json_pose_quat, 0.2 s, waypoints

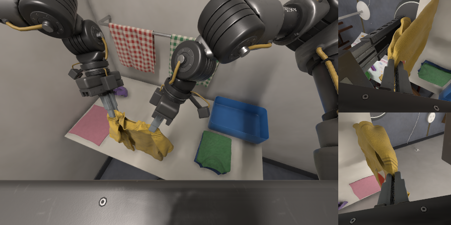R 295 46 425, -27 47 -84, -91 17 39, 4. L 345 179 425, -52 -17 -84, 79 -47 -39, 4. Base. Head 0 56. Camera 121 0 758, 56 0 -83, 0 -100 0
{"right": {"position": [0.295, 0.046, 0.425], "rotation": [0.034, -0.581, 0.763, 0.281], "gripper": 0.004}, "left": {"position": [0.345, 0.179, 0.425], "rotation": [0.070, -0.812, -0.511, 0.274], "gripper": 0.004}, "base": [0.000, 0.000, 0.000], "head": [0.001, 0.977]}

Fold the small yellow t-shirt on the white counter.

{"right": {"position": [0.296, 0.044, 0.426], "rotation": [0.032, -0.582, 0.763, 0.281], "gripper": 0.003}, "left": {"position": [0.346, 0.179, 0.425], "rotation": [0.070, -0.811, -0.514, 0.272], "gripper": 0.002}, "head": [-0.009, 0.977]}
